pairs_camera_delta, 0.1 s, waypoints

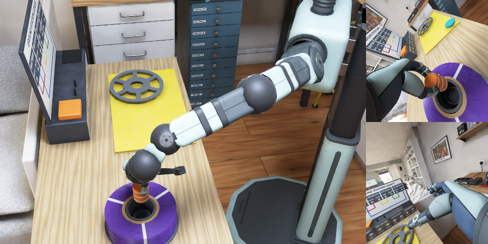R 56 -472 1584, -75 60 -28, -66 -64 40, 81, tips 13 -10 103, 18 89 104, 3 90 105, -11 90 102. L -110 162 1109, -1 75 66, 38 62 -69, 34, tips 13 -14 105, 20 -61 105, 5 -61 105, -8 -36 47. Base. Camera 974, 1 -75 -66

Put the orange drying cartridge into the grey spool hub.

R: position x=+0 y=+0 z=+0 rotation rx=+0.0 ry=-0.1 rz=+0.1 | L: position x=-4 y=+21 z=-20 rotation rx=-0.5 ry=-0.9 rz=-0.9 grip=-15 thumb thumb_x=+1 thumb_y=-14 thumb_z=-3 index index_x=-1 index_y=+8 index_z=-1 middle middle_x=+0 middle_y=+7 middle_z=-2 ring ring_x=+0 ring_y=+0 ring_z=+1 | base forward=+0 left=+0 turn_left=+0.0
